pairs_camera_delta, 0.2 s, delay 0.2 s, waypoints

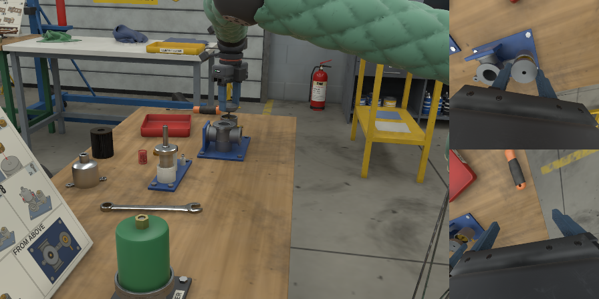R 27 -269 1543, -2 93 36, 30 -34 89, 110. L 13 -130 1315, -3 93 35, 63 -26 73, 50. Camera 467, 2 -93 -36

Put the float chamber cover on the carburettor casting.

R: position x=+0 y=+0 z=+0 rotation rx=+0.1 ry=+0.0 rz=+0.0 | L: position x=+0 y=+14 z=+6 grip=-10
